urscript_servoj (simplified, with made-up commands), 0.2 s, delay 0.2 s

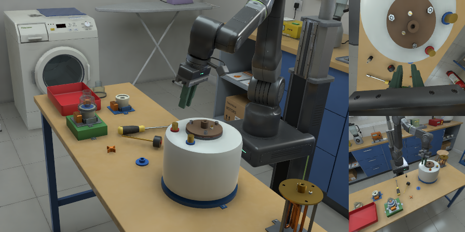R joints -35 23 82 -12 72 97, 508 184 246, 16 -13 -98, 85 52 7, 19. Torso joints 374. Camera 1012 1150 698, -40 -82 -42, -91 42 5
servoj([-0.6121, 0.3932, 1.4281, -0.2050, 1.2654, 1.6999])
rq_move(212)
set_torso([0.374])

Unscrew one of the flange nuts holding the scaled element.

servoj([-0.6079, 0.4587, 1.3115, -0.0586, 1.3582, 2.3385])
